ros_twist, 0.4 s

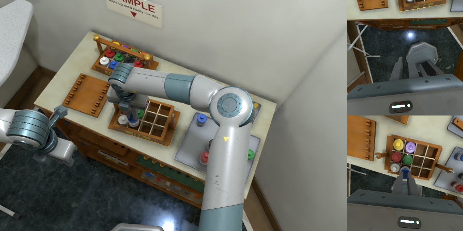R 616 17 134, 0 0 -100, -17 -98 0, 15. L 392 181 247, 0 0 -100, -23 -97 0, 17. Base. Camera 175 -137 1087, 43 0 -90, 7 -100 3

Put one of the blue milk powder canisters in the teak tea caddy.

right_twist: {linear: {x: -0.001, y: -0.001, z: -0.018}, angular: {x: 0.00, y: 0.00, z: 0.00}}
right_gripper: {position: 0.000}
left_twist: {linear: {x: 0.000, y: 0.000, z: 0.000}, angular: {x: 0.00, y: 0.00, z: 0.00}}
left_gripper: {position: 0.017}
cmd_vel: {linear: {x: 0.000, y: 0.000}, angular: {z: 0.000}}
